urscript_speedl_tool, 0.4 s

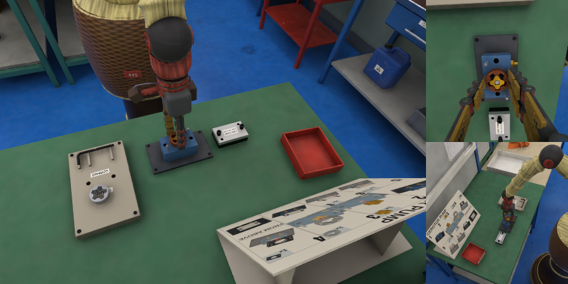R -62 544 426, 0 100 0, -37 0 93, 42. Base. Camera 619, 4 80 60, 100 -5 0

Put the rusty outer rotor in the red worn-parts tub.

speedl(in_tool([-0.009, -0.004, -0.068, 0.00, 0.00, 0.00]), a=5)
rq_move(192)
set_base([0.000, 0.000, 0.000])
